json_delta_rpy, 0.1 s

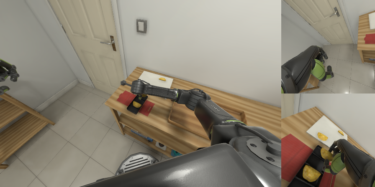R 513 -136 54, 2 0 -100, 77 -63 1, 15, tips 17 25 106, 18 66 108, 6 45 65, -10 42 58, -22 41 52. L 402 332 376, 0 1 -100, -100 0 0, 15, tips 17 -26 107, 18 -68 108, 6 -43 74, -10 -40 66, -22 -39 60. Base. Head -14 50. Camera 97 -17 593, 62 -16 -77, -24 -97 0

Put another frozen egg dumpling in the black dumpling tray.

{"right": {"position": {"x": -3.3, "y": 6.8, "z": -9.1}, "rotation": {"roll": 0.2, "pitch": 0.4, "yaw": -1.0}, "grip": 0.12}}
